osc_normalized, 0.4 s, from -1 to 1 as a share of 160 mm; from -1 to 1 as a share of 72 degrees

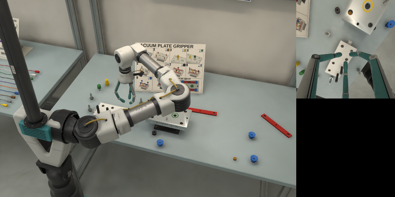R 457 -196 141, 0 1 -100, -100 2 0, 29, tips 0 -21 199, 18 10 199, -18 10 199. Base. Camera -611 -688 1246, 69 24 -68, 31 -95 -2

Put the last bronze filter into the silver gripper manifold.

[-0.108, -0.585, 0.010, -0.004, -0.001, 0.007, 0.67, 0.000, 0.000, 0.000, 0.000, 0.000, 0.000, 0.000, 0.000, 0.000, 0.000, 0.000, 0.000]
